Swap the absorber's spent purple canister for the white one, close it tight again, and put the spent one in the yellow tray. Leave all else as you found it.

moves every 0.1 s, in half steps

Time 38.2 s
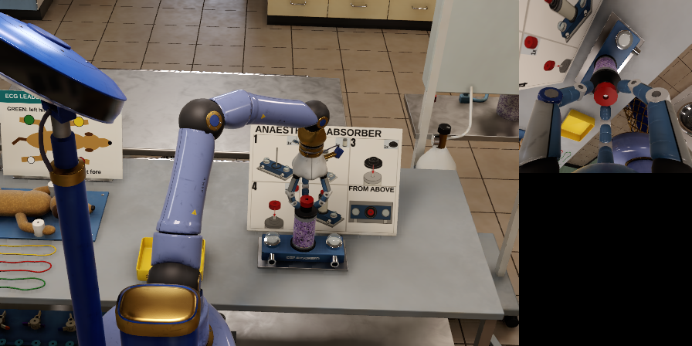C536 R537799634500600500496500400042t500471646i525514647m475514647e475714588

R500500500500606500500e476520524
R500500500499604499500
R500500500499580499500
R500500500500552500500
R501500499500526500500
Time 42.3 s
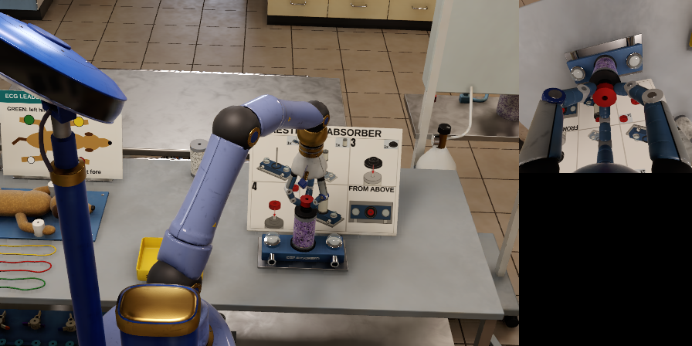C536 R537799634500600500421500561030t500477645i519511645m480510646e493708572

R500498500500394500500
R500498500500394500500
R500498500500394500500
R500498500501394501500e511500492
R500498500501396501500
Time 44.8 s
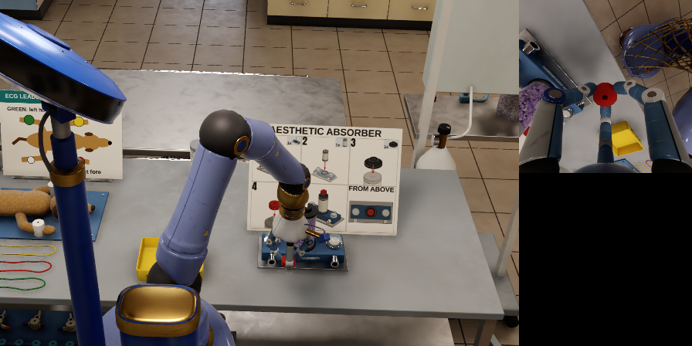C536 R525819596500600500411500454029t500477645i520510645m481511645e488698551

R479598524500522500500
R480592531500522500500
R486580525500518500500
R493564516501512499500
R497546506501506499500
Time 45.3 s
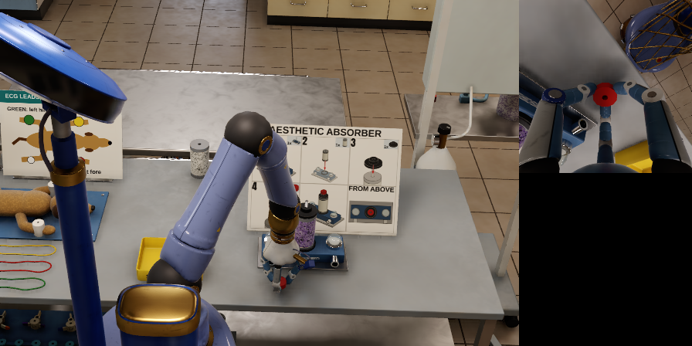C536 R521842601500600499405499469029t500477645i520510645m481511645e499708567

R499528501
hold
R500502500i479490489m518486489
R500504500
hold
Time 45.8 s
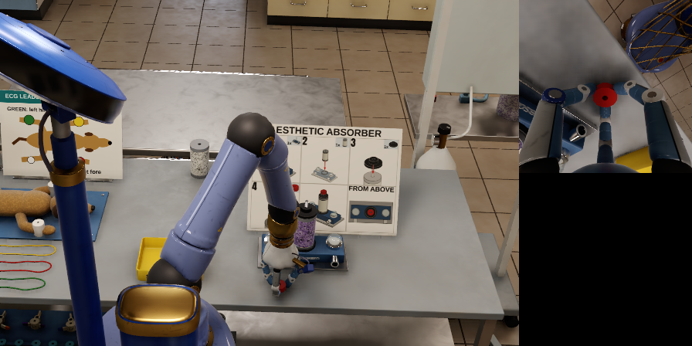C536 R521844601500600500405500470029t500477645i520510645m481511645e500710569

R500500500
hold
hold
hold
R500500500
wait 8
Rt500510496i488494495m511492495
R500502500t500501500i499499500m501499500
R500504500t500499500i501500500m499500500
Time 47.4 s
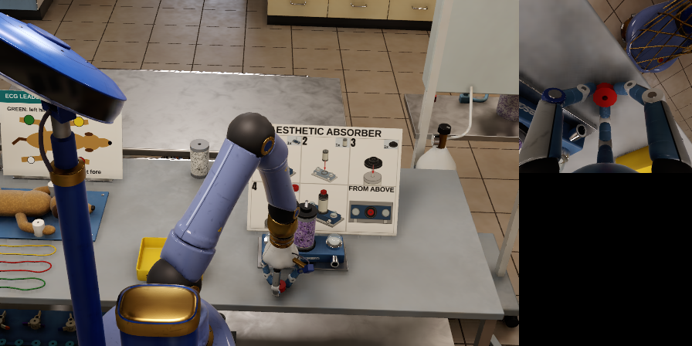C536 R521844601500600500405500470031t500476646i520511646m480511646e500710569

Rt500499500i501501500m499501500
Rt500498500i502501500m499501500
Rt500498500i502501500m498501500
Rt500491500i508505500m492505500
Rt500486500i513508500m486509500
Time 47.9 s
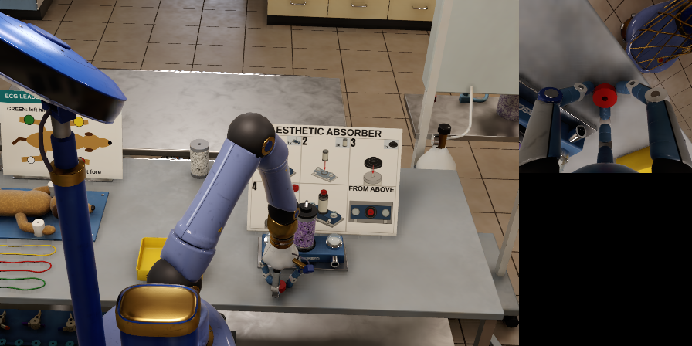C536 R521844601500600500405500470042t500470646i525514646m476513646e501710569

Rt500485501i512508501m484510501
Ri510506501m486509501
Rt500498501i507504501m490506501
Rt500502500m494504500
hold
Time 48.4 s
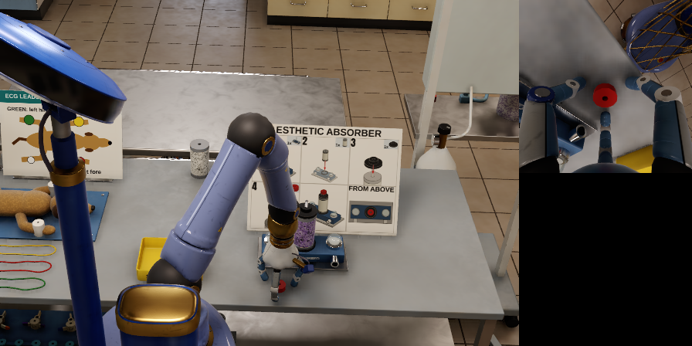C536 R521844601500600500405500470069t500460647i536521646m460523646e501710569

Rt500505499i494497499m506497499
Rt500512497i483490496m518489497
Rt500519494i474485491m528484492
Rt500497501i503502501m501499501
hold
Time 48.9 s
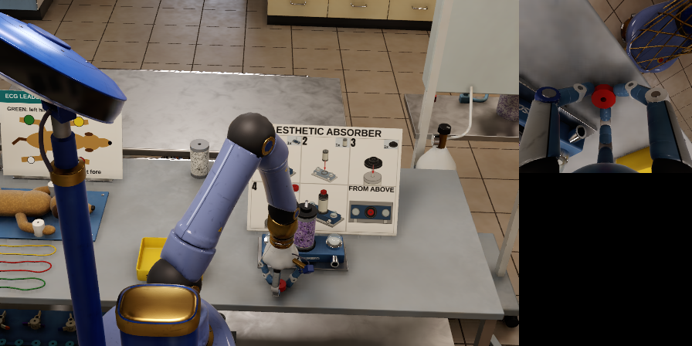C536 R521844601500600500405500470040t500470645i523513644m476514644e501710569

Rt500486504i517510505m486508505
Rt500494501i507504501m493504501
Rt500497501i504502501m496503501
Rt500499500m496502501
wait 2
R500490500t500501500
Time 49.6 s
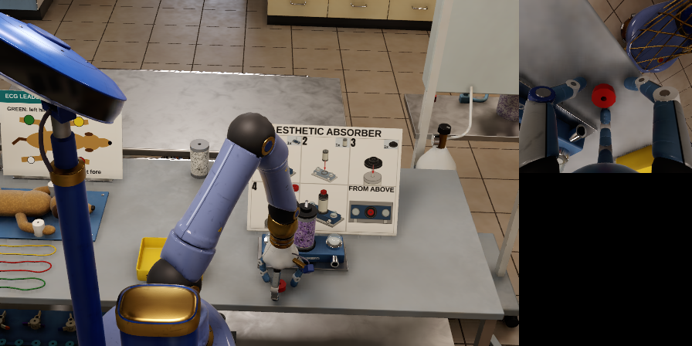C536 R521844601500600500405500470063t500460647i534520647m466519647e501710569

R500468500
R500442500i499500500m501500500
R501418501
R501404504500498500500
R501402504
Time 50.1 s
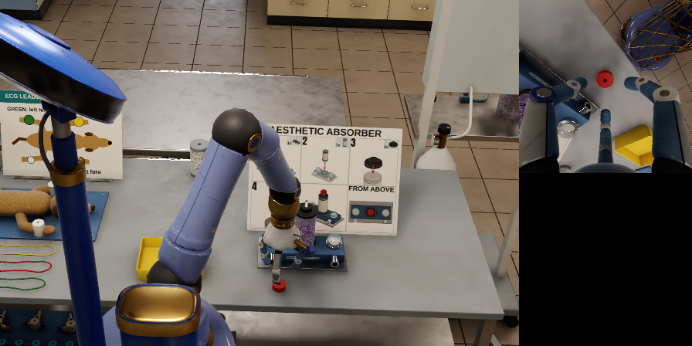C536 R521826602501600500405501469063t500461647i534520647m465520647e492701558

R504400507499498501500
R507398513499498501500
R508398517499498501500
R511402523499496501500
R517406531
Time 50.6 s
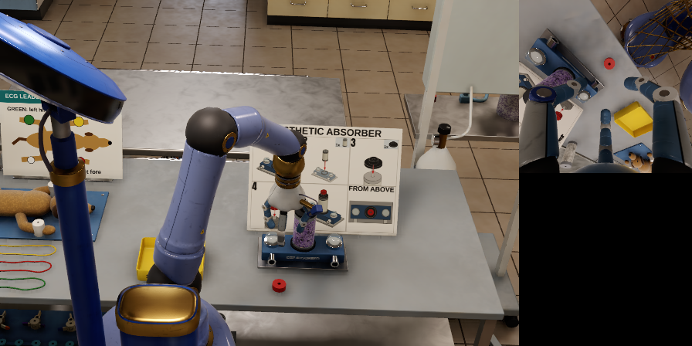C536 R523798605501600500406501467063t500461647i534520647m466520647e481695549

R522412545
R528432560500498500500
R536464574500496500500
R542498582
R540530581500498500500
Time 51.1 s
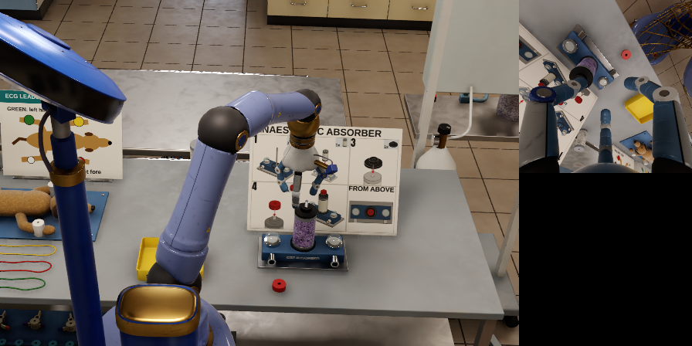C536 R531784622500600499406500465063t500461647i534520647m466520647e489700557

R534546568
R524544550503498500500
R514530528
R506514511
hold
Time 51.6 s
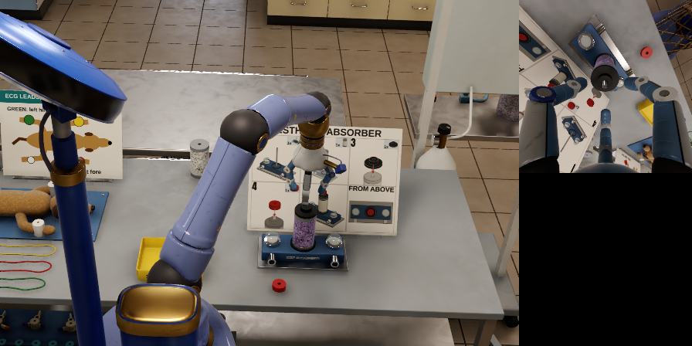C536 R537793634500600500407500463063t500461647i534520647m466520647e497707567

R500500500
R500500500500500500500
hold
R500510500t500506500i495497500m505497500
R500530500t500511500i490494500m510494500
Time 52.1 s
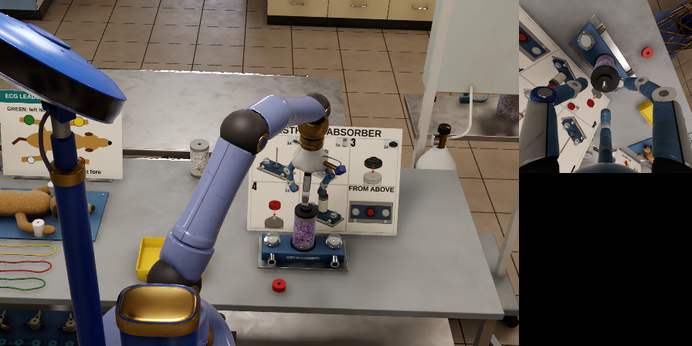C536 R537795634500600500407500463058t500464647i532519647m467519647e497707567

R500542500t500513500i489493500m511493500
R501544501t500513500i489493500m511493500
R500534500t500513499i489493499m512493499
R500516500t500511499i489494499m512493499
Rt500504498i494497497m506497497
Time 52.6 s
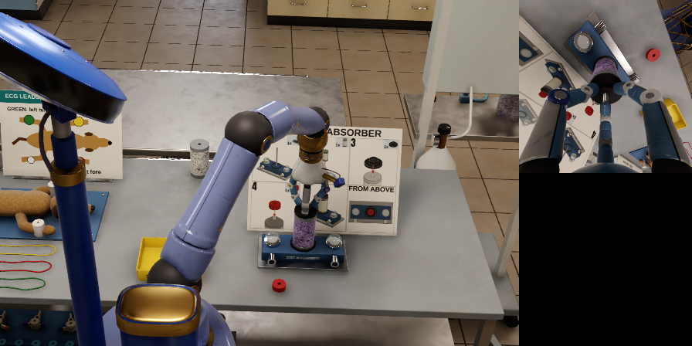C536 R537803634500600500407500463026t500480647i519511647m482510648e499709569

Rt500508496i489494494m510494494
Rt500514492i482489488m517490488
Rt500516492i480488488m519489488
Ri481489489
R499490499m518490490
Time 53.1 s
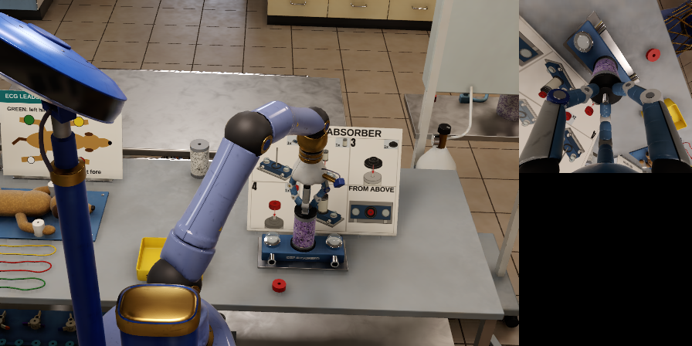C536 R537803634500600500407500463023t500481646i518510646m483510645e499709569

R499472499
R500456500
R499446501
R510442496500502500500
R533446485500504500500
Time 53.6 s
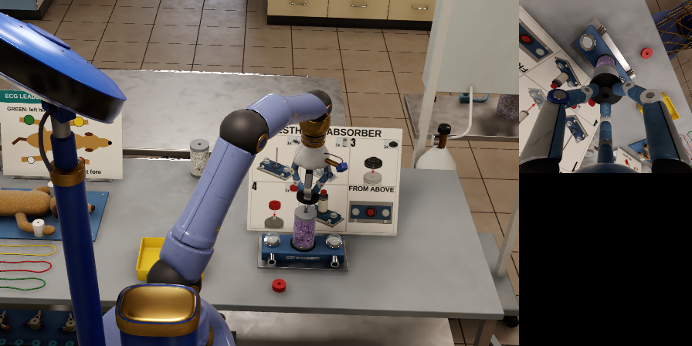C536 R539790633500600500407500464023t500481646i518510646m483510645e497707567

R560460475500508500500
R582482464499510501500
R595506457499512501500
R598526457500514500500
R592540460500514497500
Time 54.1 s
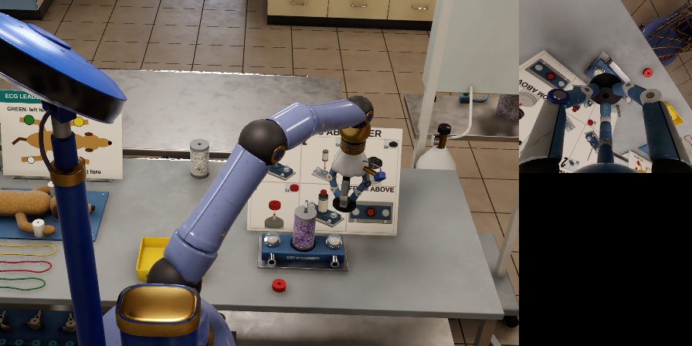C536 R563790622499600500403499475023t500481646i518510646m483510645e506711565

R584554462500514497500i481489489m517489490
R578568465500514500500
R568578469500514500500
R558588474500514497500
R544596479500514497500
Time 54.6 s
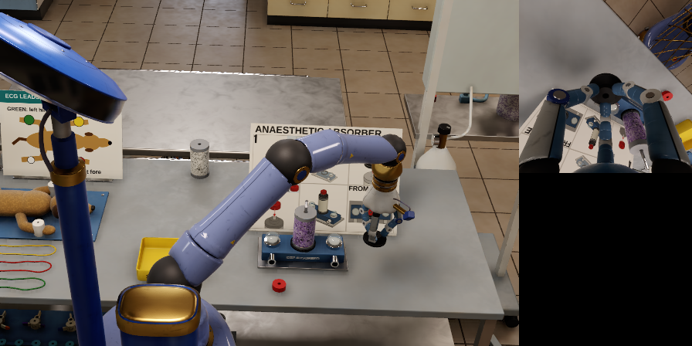C536 R582811614499600500401499488023t500481646i518510646m483510645e520723566

R533600485501514499500
R524604490501514499500
R516602493500512497500
R506590497500510497500
R500570500
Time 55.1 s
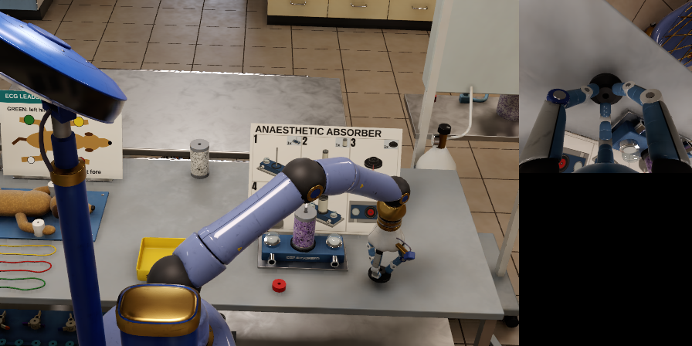C536 R587838611500600500400500499023t500481646i518510646m483510645e528737569

R499544501501502499500
R497524500
R499508499
hold
R500506500
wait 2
R500500500
hold
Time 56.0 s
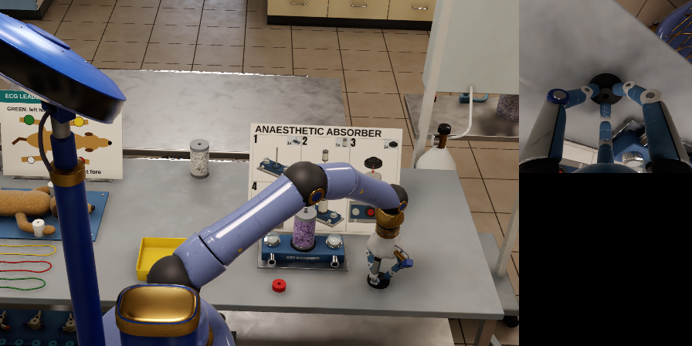C536 R587842611500600500400500500023t500481646i518510645m483510645e529739570

hold
Ri482488489m516489490
R500500500
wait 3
Rt500511494i486491492m513491493
R500504500t500504498i495497498m504497498
R497506500t500499500i501500500m499500500
Rt500499500i501501500m499501500
Rt500499500i501501500m499501500
Rt500498500i502501500m498501500
Rt500494500i505503500m495503500
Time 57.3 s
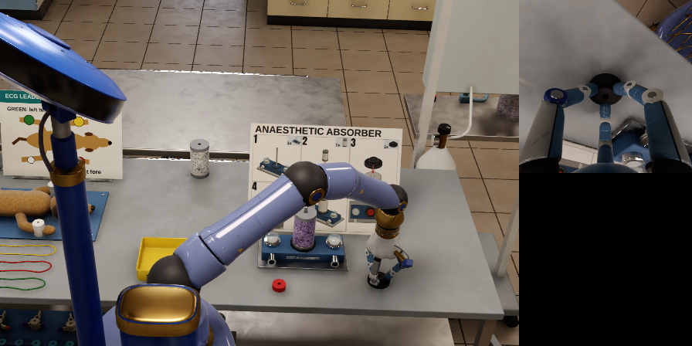C536 R587842611500600500400500500028t500478645i519510645m481511645e529739570

Rt500486501i512508501m488508501
R500504500t500477501i520512501m480512501
Rt500471500i526516500m474516500
Rt500478500i528516499m474515499
Rt500484500i517510500m483510500
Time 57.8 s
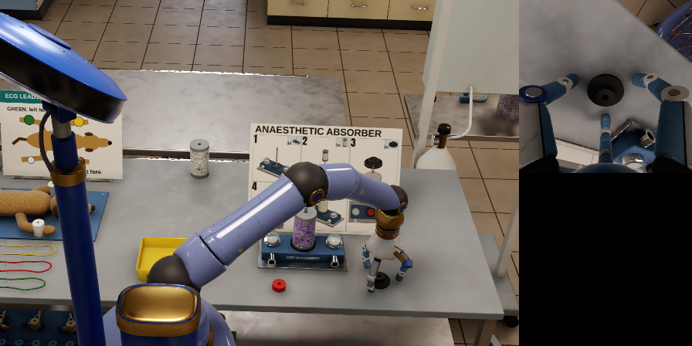C536 R587843611500600500400500500092t500447646i548528646m453527646e530740570

Rt500488501i512507501m488507501
Rt500489500i507504501m492504501
hold
Rt500496500m498501500
hold
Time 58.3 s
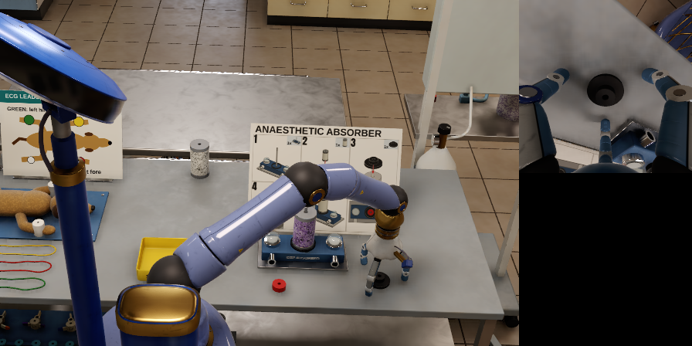C536 R587843611500600500400500500115t500434646i557533647m443533647e529740570

hold
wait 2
R500496500
R500478500
R500454500
R500426500500498500500
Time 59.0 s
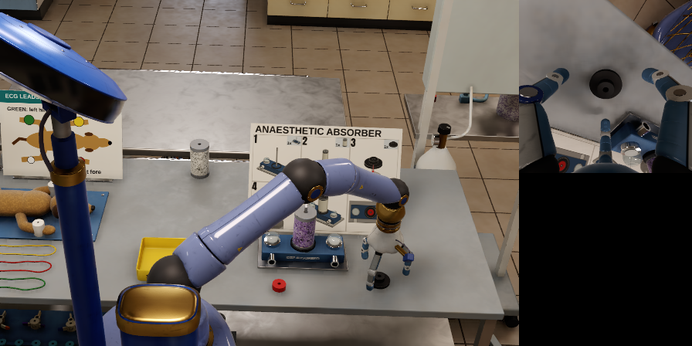C536 R587835611500600500400500499115t500434647i557533647m443533647e528737569

R497406500499496501500
R496398501499492501500
R494396503500490500500
R491398506500490500500
R487396507499490501500
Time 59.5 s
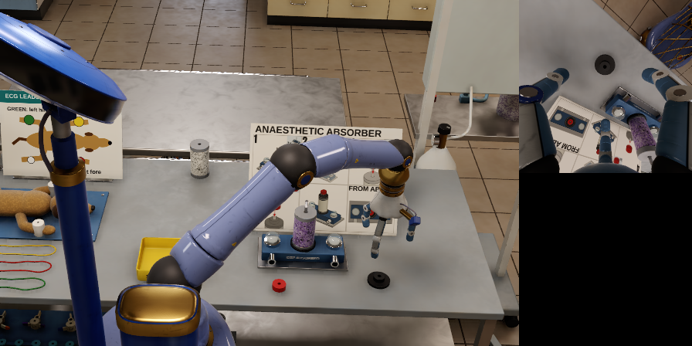C536 R585807612501600500400501491115t500434647i557533646m443533647e522725565

R483398508499488501500
R476400510499488501500
R467404515500490503500
R456408521500490503500
R440422528500490500500
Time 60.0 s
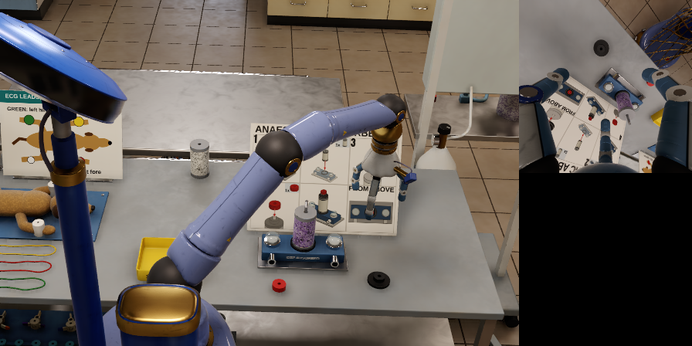C536 R576780616500600500402500481115t500434647i557533646m443533647e515717564

R426444533500490500500
R416474538499490501500
R411502540499488501500
R411528540499488501500
R413544538500490503500
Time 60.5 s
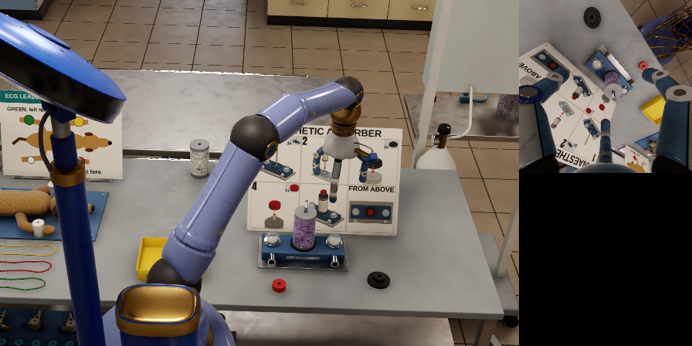C536 R552780627500600499404500471115t500434647i557533646m443533647e502709564

R422556535501490501500
R432560531500490500500
R448552524500492500500
R465536515501494501500
R483518506501496501500
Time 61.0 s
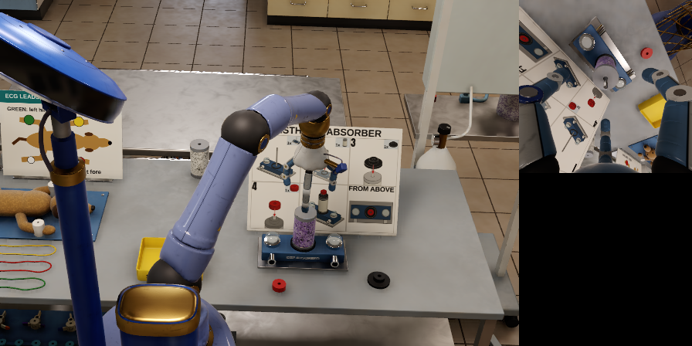C536 R537793634500600500407500464115t500434647i557533646m443533647e497707567

R496504501
hold
hold
R500522500t500505500i497498500m502499500
R500544500t500511500i492496500m507496500
R500552500t500513500i489494500m510494500
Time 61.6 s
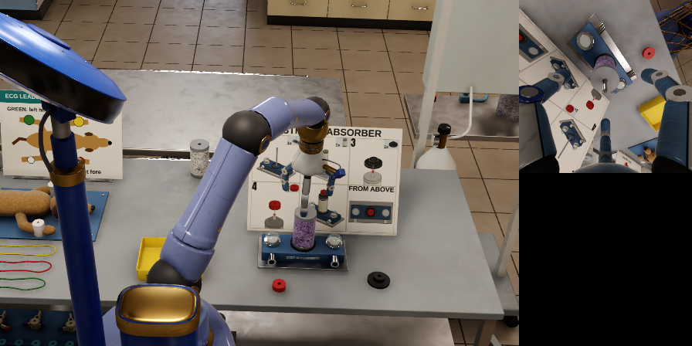C536 R537798634500600500407500463109t500439647i555531646m445532647e498708568

R501552499i489494500m510494500
R500552500i489494500m510494500
R500552500t500502500i489494500m510494500
R499546499t500503500i490494500m510494500
R500538500t500506500i490494500m510494500
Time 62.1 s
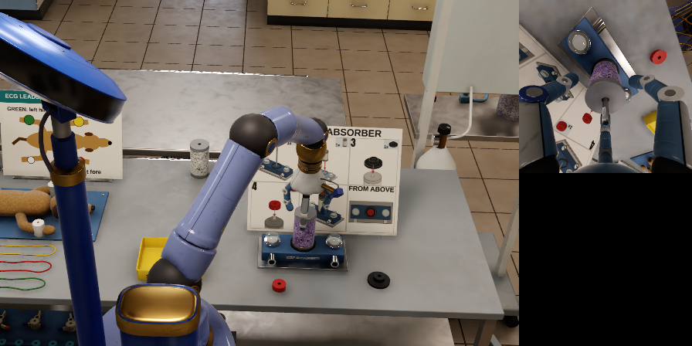C536 R537812634500600500407500463079t500448647i538523646m460523647e502712571

R500520500t500509500i490494500m511494500
R500506500t500512500i490494500m511494500
Rt500512500i495497500m509495500
Rt500512500i501500500m505497500
Rt500503499i498499499m502499499
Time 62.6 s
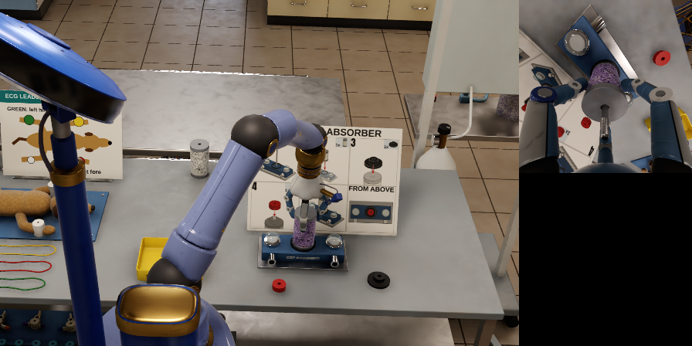C536 R537815634500600500407500463053t500464647i530517647m472516647e502713572

Rt500504498i489494496m510495496
R501496499t500512495i478487491m520488491
R501474499t500520493i471483486m528484486
R500450500i472485487
R500434500
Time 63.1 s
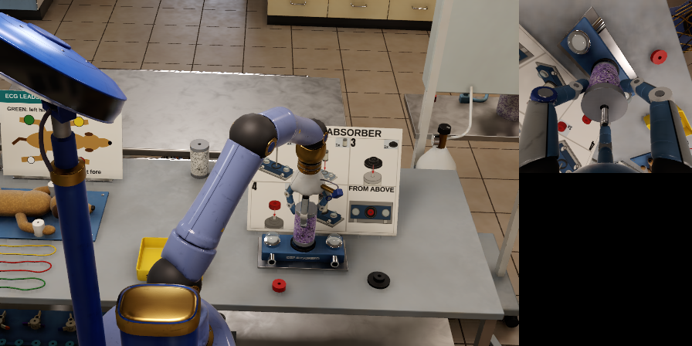C536 R537810634500600500407500463049t500465646i528516646m473515646e501711571

R501426501
R501422501
R500422500
R501422501
R501424501
